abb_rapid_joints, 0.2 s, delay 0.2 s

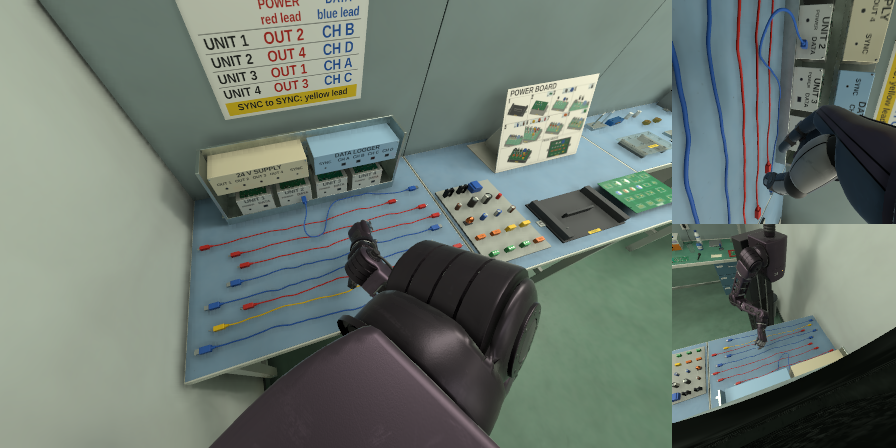R joints -30 15 9 131 -32 -69 0, 284 -375 948, -10 -73 -67, 99 -15 1, 15, tips 13 20 105, 13 59 105, 6 36 62, -8 33 56, -18 33 50. Torso joints 814. Base. Head -45 55. Camera 99 -54 1525, 41 -40 -82, -71 -71 0
MoveAbsJ [-30.2,14.7,8.6,130.7,-31.7,-68.8,-0.5], vmax, fine, tool0;
g_MoveTo 15.1;
Set_thumb [12.6,19.9,104.6];
Set_index [13.0,59.2,104.9];
Set_middle [5.7,36.0,62.5];
Set_ring [-7.9,33.4,55.7];
Set_little [-17.8,32.6,50.1];
Set_torso [814.5];
Set_base [0.0,0.0,0.0];
Set_head [-44.9,55.1];

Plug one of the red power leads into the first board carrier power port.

MoveAbsJ [-30.1,14.6,8.5,130.7,-31.8,-68.9,-0.5], vmax, fine, tool0;
g_MoveTo 15.0;
Set_thumb [12.5,19.7,104.7];
Set_index [13.0,59.0,105.0];
Set_middle [5.7,36.4,61.8];
Set_little [-17.3,32.5,49.9];
Set_base [9.5,-12.6,-10.7];
Set_head [-44.8,55.0];
